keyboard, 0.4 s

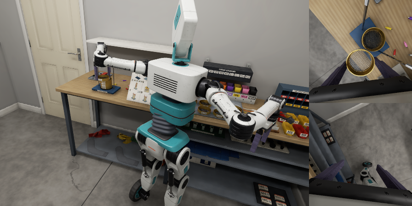R 609 637 810, 0 100 0, -75 0 -66, 128. L -396 587 1538, 1 100 0, 73 0 69, 105. Base. Camera 750, 3 46 89, 100 -7 0

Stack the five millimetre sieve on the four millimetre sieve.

L> a7 f11 w67 q1 x12
